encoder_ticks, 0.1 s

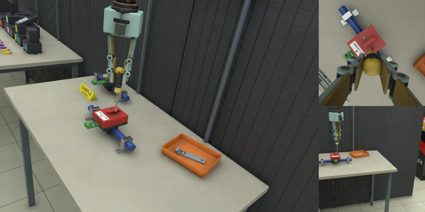R joints 13 44 72 0 64 -67, 932 -216 272, 0 0 -100, 80 -59 0, 32. Torso joints 157. Base. Camera 526 -1027 651, 54 70 -47, 83 -53 16
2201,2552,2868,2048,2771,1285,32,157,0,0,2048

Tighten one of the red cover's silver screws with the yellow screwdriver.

2200,2552,2872,2048,2767,1531,23,157,0,0,2048
